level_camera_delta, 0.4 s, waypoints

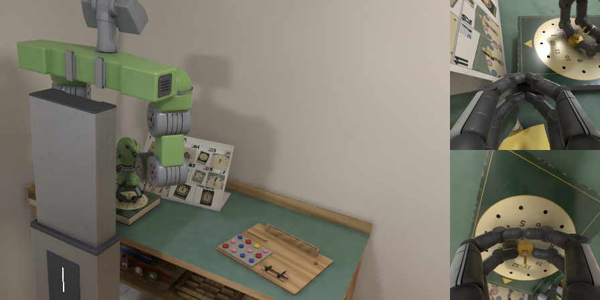R -324 976 1722, 1 100 0, -100 1 0, 0, tips 19 -10 126, 18 6 124, -18 17 129, -18 -18 130. L -363 976 1873, 62 70 -34, -48 1 -87, 0, tips 19 4 146, 18 -5 145, -18 -5 146, -18 4 146. Base. Camera 1816, 4 37 93, 100 -9 0

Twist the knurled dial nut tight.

R486500506500607500501t500500500i500501500m500488494r500513493 L499504499500500501500t500471480i500538471m500539470r500461470 B500500500
